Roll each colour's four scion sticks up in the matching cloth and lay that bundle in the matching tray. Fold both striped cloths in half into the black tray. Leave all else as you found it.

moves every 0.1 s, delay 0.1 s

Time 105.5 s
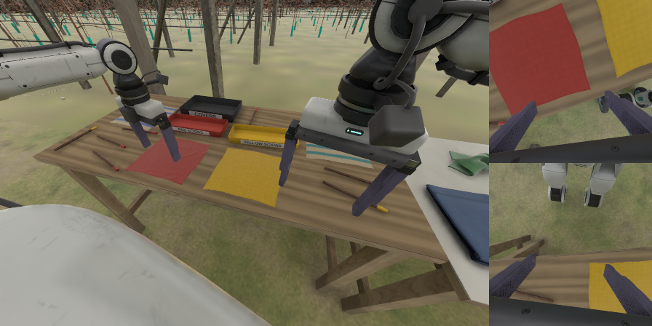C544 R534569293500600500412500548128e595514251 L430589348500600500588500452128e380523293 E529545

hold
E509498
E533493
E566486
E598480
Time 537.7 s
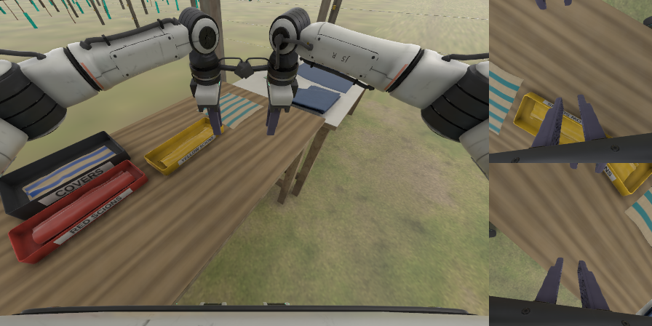C549 R520584357499598518499482598028e577528297 L477584357500599517500517401028e420527297 E500549

B493501422
B494501424
B494500426
B494500430
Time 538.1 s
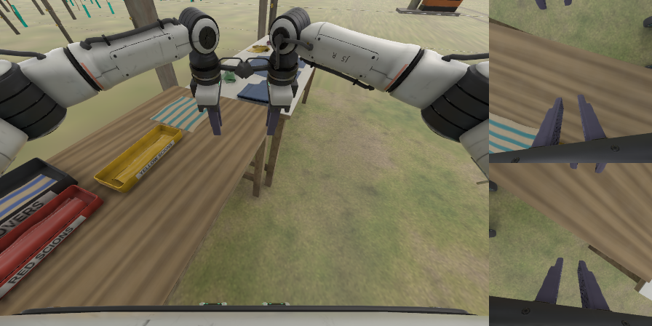C549 R520584357499598518499482598028e577528297 L477584357500599517500517401028e420527297 E500549

B494500434
B494500438
R499500500 L499500500 B495500442
B495501447
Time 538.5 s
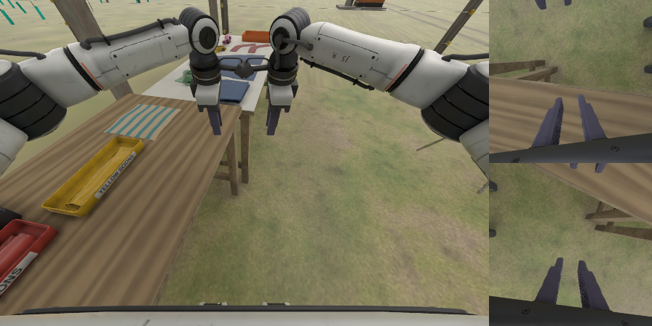C549 R520584357499598518499482598028e577528298 L477584357500599517500517401028e420528297 E500549

B496501453
L499500500 B496500459
L499500500 B497500464
R500500500 B497500470
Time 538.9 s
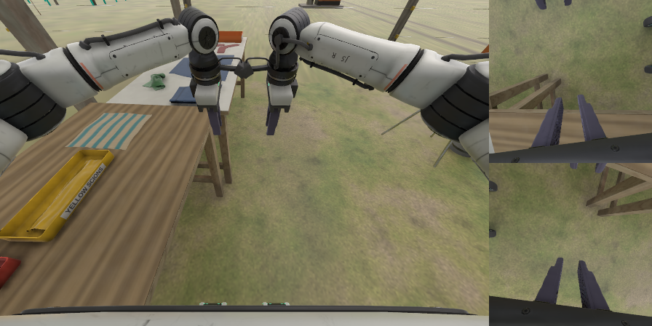C549 R520584357499598518499482598028e577528298 L476584357500598517500517402028e420528297 E500549

R499500500 B498500477
L499500500 B499500484
R499500501 L499500500 B499500490
hold
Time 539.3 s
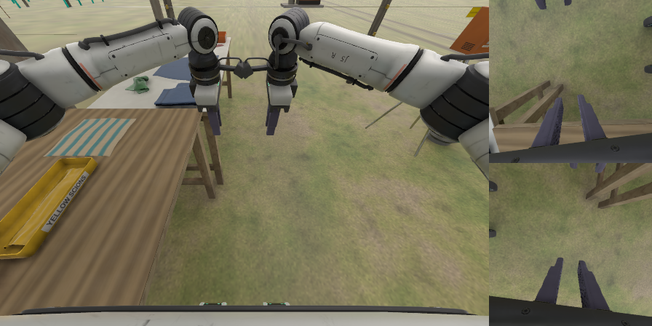C549 R519584357499598518499482598028e577528298 L476584357500598517500517402028e420528297 E500549

hold
hold
L500501500500499500500
L500500500
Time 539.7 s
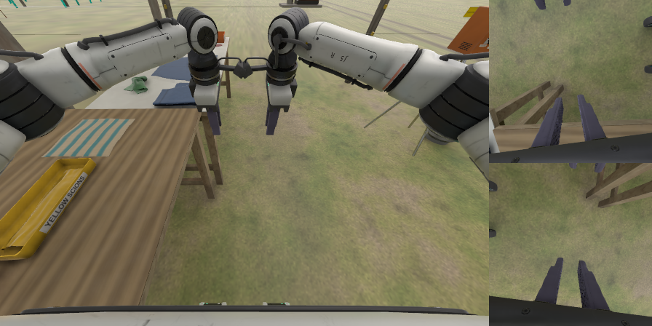C549 R519584358500598518499482598028e577528298 L476584357500598517501517402028e420528297 E500549

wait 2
L500500500
B502500500
B507500500
B513500500
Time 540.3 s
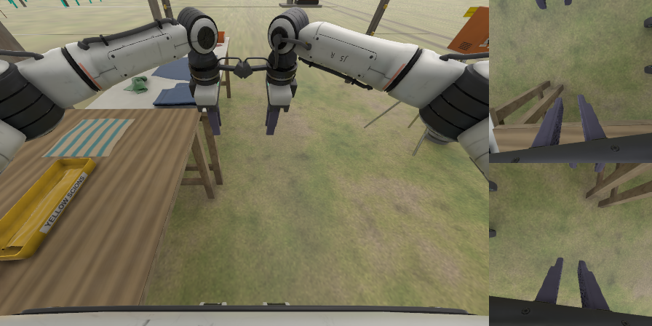C548 R519584358500598518499482598028e577528298 L476584357500598518501518402028e420528297 E500549

B520500501
B527500501
B534500501
B540500501
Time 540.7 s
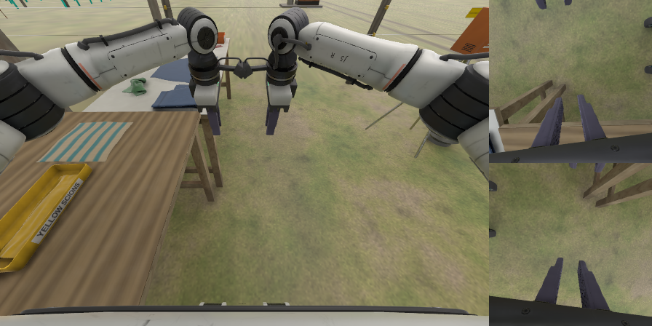C549 R519584358500598518499482598028e577528300 L476584357500598518501518402028e420528299 E500549

B545500501
B549500501
B554500501
B558500501
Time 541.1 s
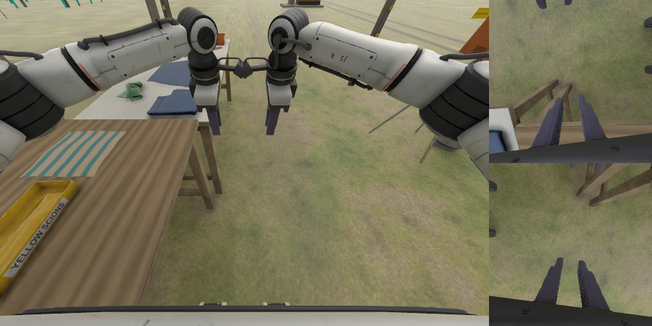C549 R519584358500598518499482598028e577528301 L476584357500598518501518402028e420528300 E500549

B562500502
B565500502
B567500502
B569500502
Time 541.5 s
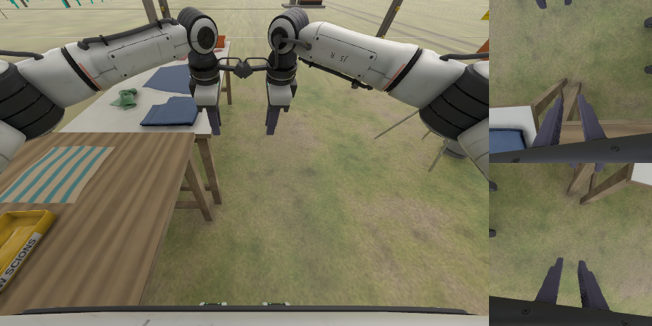C549 R519584358500598518499482598028e577528298 L476584357500598517501517402028e420528297 E500549

B570500502
B571500501
B571500501
B570501502
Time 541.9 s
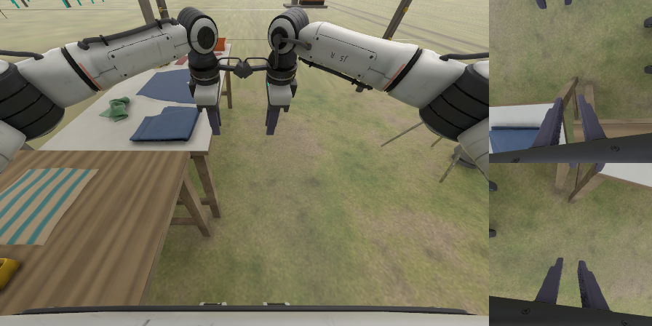C549 R519584358500598518499482598028e576528302 L476584357500598517501517402028e420528301 E500549

B568501502
B566500502
B564500501
B560500501
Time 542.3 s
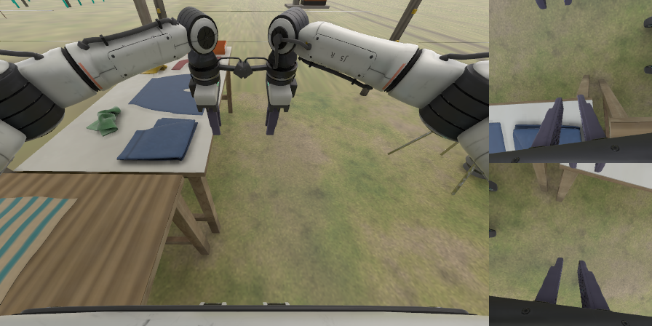C549 R519584358500598517499483598028e577528301 L476584357500598517501517402028e420528300 E500549

B556500501
B552500502
B548500502
B543500501
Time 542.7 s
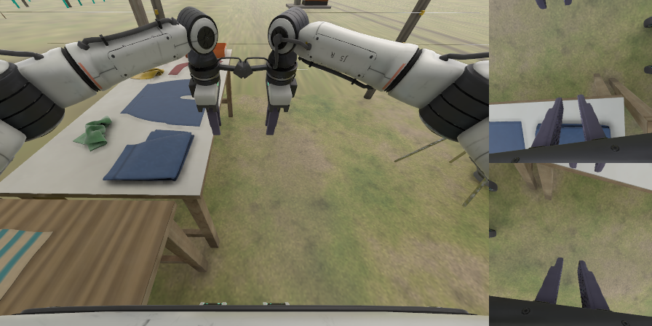C549 R519584358500598517499483598028e576528300 L476584357500598517501517402028e420528299 E500549

B537500500
B530500501
B524500501
B518500500
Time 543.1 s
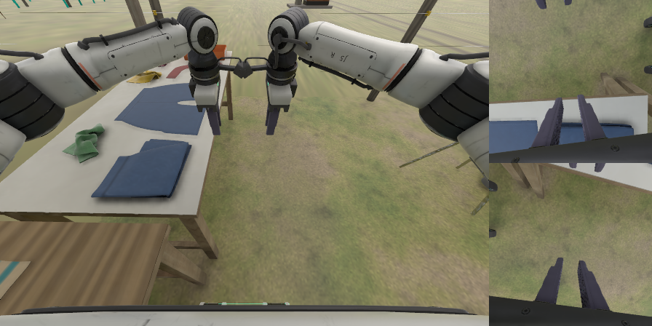C549 R519584357500598517499483598028e576528299 L476584357500599517501517401028e420527298 E500549

B511500500
B505500501
B501500505
B501500514
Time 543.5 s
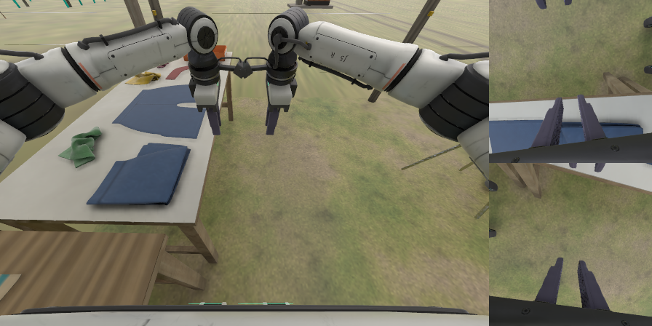C549 R519584358500598517499483598028e576528298 L476584357500598517501517402028e420528297 E500549

B502500525
B503500535
R498500500 L498500500 B504500545
B505500554
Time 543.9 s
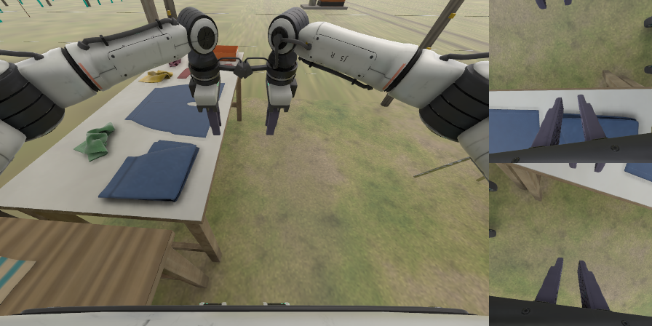C549 R519584358499598517499482598028e574528300 L476584357499598517501517402028e418528295 E500549

B506500561
B507500567
B507501571
R499500500 L499500500 B507501575
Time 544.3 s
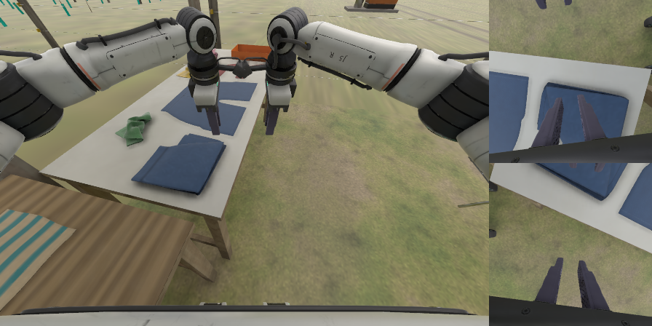C549 R519584358500598517499483598028e573528300 L476584357500598517501517402028e417528295 E500549

B507501577
B507500577
B506500575
B506500573
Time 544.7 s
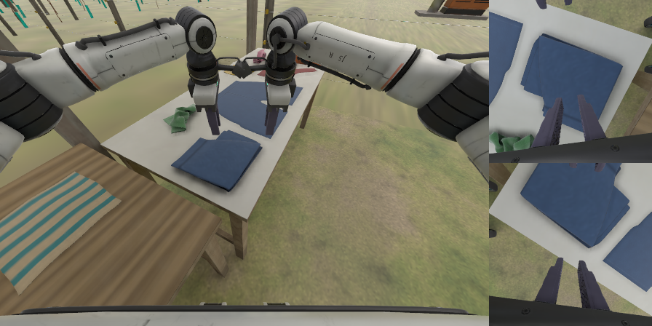C549 R519584357500598517499483598028e573528300 L475584357500598517501517402028e417528295 E500549

B506501569
B506501563
B505500556
R501500500 L501500500 B504500547
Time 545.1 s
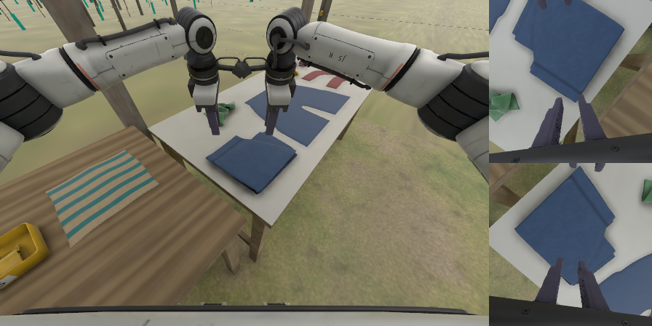C549 R519584357500598517499483598028e574528300 L476584357500598517501517402028e418528295 E500549

B504500538
R501500500 L501500500 B503500529
B502500519
R501500500 L501500499
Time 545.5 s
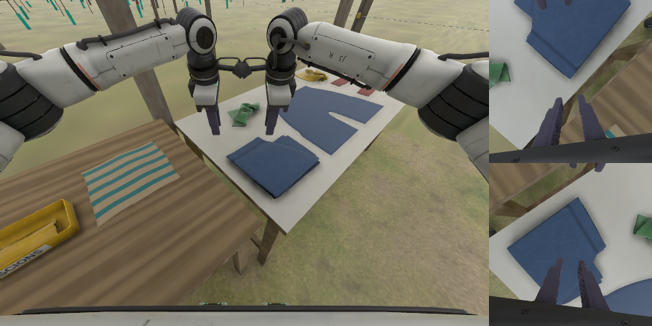C549 R519584358500598517499483598028e576528298 L476584357500598517501517402028e419528296 E500549

R502500500 L502500499 B500500501
R502500500 B500500501
B500500504
B500500505
